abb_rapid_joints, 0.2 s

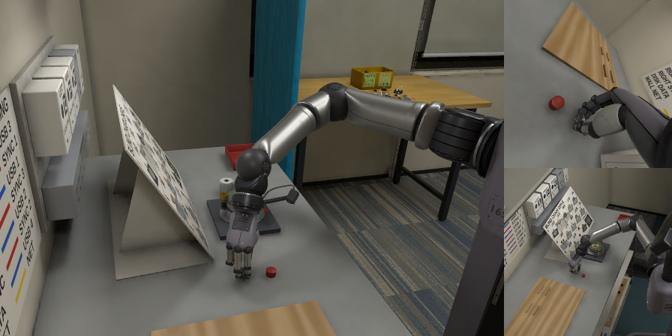R joints 105 75 62 97 -68 -42 -33, 505 -275 13, 0 0 -100, 73 68 0, 12, tips 12 25 106, 20 49 106, 6 50 106, -8 34 55. Torso joints 657. Base. Camera 872 263 546, -51 -74 -43, -83 56 4
MoveAbsJ [104.6,74.8,61.8,96.7,-68.3,-42.4,-32.7], vmax, fine, tool0;
g_MoveTo 12.3;
Set_thumb [12.3,24.5,105.6];
Set_index [20.4,48.9,106.0];
Set_middle [5.8,49.9,105.8];
Set_ring [-8.3,33.7,55.1];
Set_torso [657.3];
Set_base [0.0,0.0,0.0];

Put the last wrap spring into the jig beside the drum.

MoveAbsJ [104.4,74.8,61.8,96.6,-68.1,-42.1,-32.9], vmax, fine, tool0;
g_MoveTo 0.0;
Set_thumb [13.3,31.5,103.6];
Set_index [19.4,45.9,105.0];
Set_middle [4.9,47.9,104.7];
Set_ring [-8.3,34.0,54.9];
Set_base [0.1,0.0,0.0];
